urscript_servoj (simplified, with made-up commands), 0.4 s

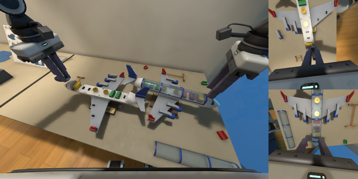R joints 118 67 -98 115 -73 101 -12, 382 -312 200, 0 0 -100, 87 -50 0, 45. L joints 122 56 -110 96 107 -95 113, 463 321 198, 1 1 -100, -97 25 0, 13. Torso joints 268. Base. Head 0 49. Camera 148 0 474, 66 0 -75, 0 -100 0
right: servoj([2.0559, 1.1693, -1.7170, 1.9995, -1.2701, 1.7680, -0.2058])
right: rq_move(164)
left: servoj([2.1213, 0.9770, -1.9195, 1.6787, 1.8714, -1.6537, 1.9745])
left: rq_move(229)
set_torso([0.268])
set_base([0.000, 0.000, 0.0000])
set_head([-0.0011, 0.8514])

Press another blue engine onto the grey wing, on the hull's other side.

right: servoj([2.0567, 1.1688, -1.7164, 1.9994, -1.2699, 1.7682, -0.2054])
left: servoj([2.1143, 0.9101, -1.8647, 1.9959, 1.9237, -1.5681, 2.3501])
left: rq_move(255)
set_base([0.000, 0.000, -0.0004])
set_head([-0.0024, 0.8506])
